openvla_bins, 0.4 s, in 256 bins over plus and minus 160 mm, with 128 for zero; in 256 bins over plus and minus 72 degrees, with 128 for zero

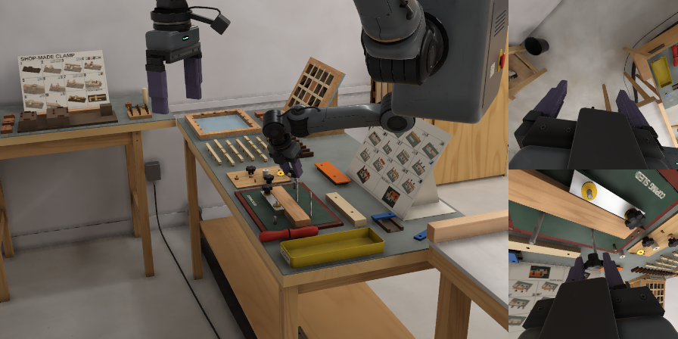R 123 4 2045, 31 66 68, -80 -21 56, 37. L -135 -124 1120, 2 93 36, 46 -33 82, 94. Base. Camera 883, -2 -93 -36

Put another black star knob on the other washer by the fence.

104 141 114 138 106 112 72 128 128 128 128 128 128 255 128 128 128
